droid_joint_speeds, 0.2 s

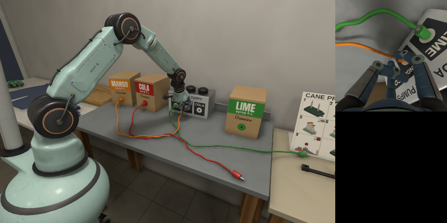R joints 16 38 89 16 26 -29, 608 -161 68, 35 -1 -94, 94 0 35, 25, tips 0 28 102, 15 8 146, -15 8 147. Torso joints 286. Base. Camera -274 -561 532, 78 45 -44, 49 -87 -2

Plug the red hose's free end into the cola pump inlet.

[0.10, -0.27, 0.24, -0.02, 0.02, 0.19, 0.82, 0.000, 0.000, 0.000, 0.000, 0.000, 0.000, 0.000, 0.000, 0.000, 0.000, 0.000, 0.000, 0.00]
